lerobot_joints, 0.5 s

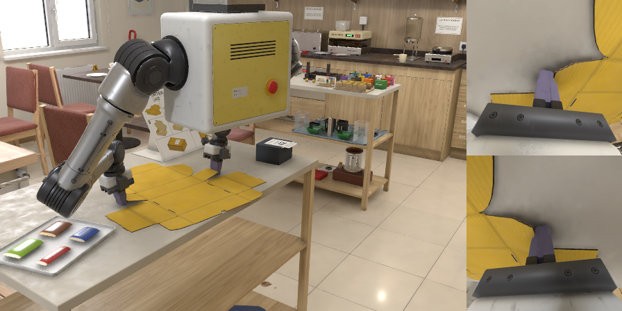R joints 71 54 -121 105 67 -43 60, 393 -291 15, 0 15 -99, 1 -99 -15, 0. L joints 20 29 -52 105 39 -87 -126, 389 122 17, 0 -15 -99, 2 -99 15, 0. Torso joints 752. Base. Camera -936 857 665, 69 -65 -32, -68 -73 0
{"right_j1.pos": 70.9, "right_j2.pos": 54.0, "right_j3.pos": -120.6, "right_j4.pos": 104.6, "right_j5.pos": 67.3, "right_j6.pos": -42.7, "right_j7.pos": 59.6, "right_grip.pos": 0, "left_j1.pos": 20.3, "left_j2.pos": 29.4, "left_j3.pos": -51.9, "left_j4.pos": 105.5, "left_j5.pos": 39.2, "left_j6.pos": -87.2, "left_j7.pos": -126.5, "left_grip.pos": 0, "t1.pos": 751.8, "forward.pos": 0.0, "left.pos": 0.0, "turn_left.pos": 0.0}

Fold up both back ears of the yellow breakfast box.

{"right_j1.pos": 71.8, "right_j2.pos": 58.6, "right_j3.pos": -118.3, "right_j4.pos": 106.5, "right_j5.pos": 85.1, "right_j6.pos": -33.9, "right_j7.pos": 43.0, "right_grip.pos": 1, "left_j1.pos": 18.1, "left_j2.pos": 30.9, "left_j3.pos": -46.5, "left_j4.pos": 109.1, "left_j5.pos": 49.2, "left_j6.pos": -79.6, "left_j7.pos": -129.6, "left_grip.pos": 0, "t1.pos": 751.2, "forward.pos": 0.0, "left.pos": -0.1, "turn_left.pos": 0.0}
